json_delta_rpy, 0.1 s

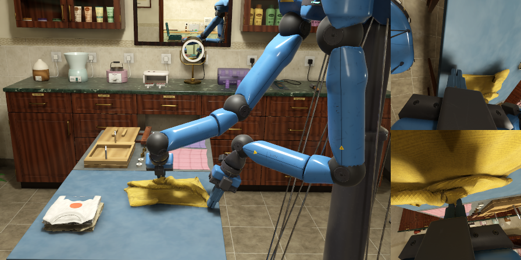R 562 -117 48, 0 -64 -77, 100 -1 0, 6. L 382 66 26, 42 0 -91, 91 0 42, 2. Base. Camera 473 1234 644, -3 -95 -30, -100 2 2

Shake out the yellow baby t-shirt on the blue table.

{"right": {"grip": 0.21}, "left": {"grip": 0.00}}
